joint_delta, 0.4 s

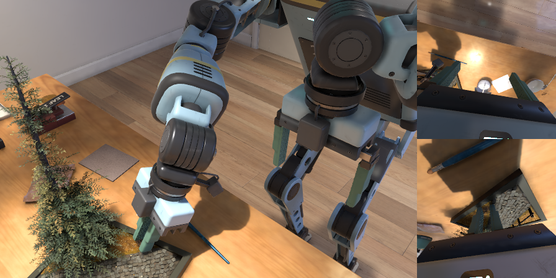R joints 124 -7 -111 38 -98 72 -117, 724 -39 30, 36 -20 -91, 25 96 -12, 16. L joints 141 33 -93 89 -76 97 -124, 558 171 202, 0 0 -100, 0 100 0, 110. Torso joints 299. Camera 953 339 577, -57 -55 -61, -69 73 -1

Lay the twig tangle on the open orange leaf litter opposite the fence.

R499499500498500499499510
